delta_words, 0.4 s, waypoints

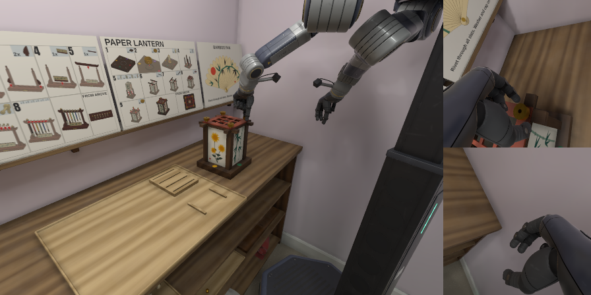R 458 280 948, 0 100 0, 3 0 100, 34, tips 15 23 125, 24 71 126, 6 71 125, -10 40 67, -21 39 60. L 112 265 912, 1 100 -1, 9 -1 -100, 21, tips 15 -22 124, 15 -72 125, 6 -44 70, -10 -40 63, -22 -40 56. Base. Camera 498, 1 41 91, 100 -3 0

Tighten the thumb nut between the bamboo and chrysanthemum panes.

R right 0 open 1t500500500i500500500m500500500r500501499l500500500 L up 12 open 1t500500500i500500500m500501503r500500503l500500503 B500500500
